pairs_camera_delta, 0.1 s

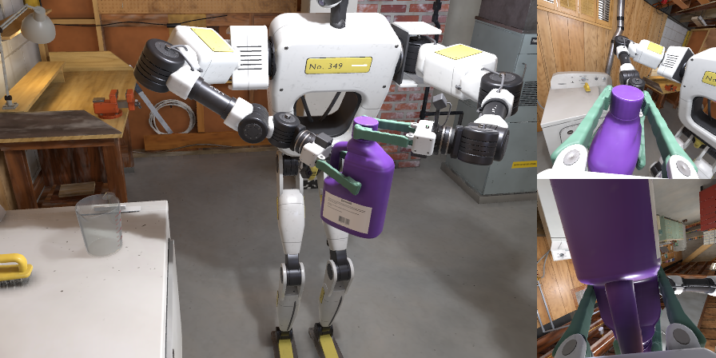R 234 -2 1168, 78 51 -37, 58 -37 72, 98. L 221 -120 1117, -92 -19 33, 38 -42 82, 52. Camera 837, 2 -89 -46

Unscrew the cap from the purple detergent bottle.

R: position x=+0 y=-4 z=+0 rotation rx=+0.1 ry=-0.1 rz=+0.2 grip=-10 | L: position x=-1 y=-1 z=+0 grip=-10
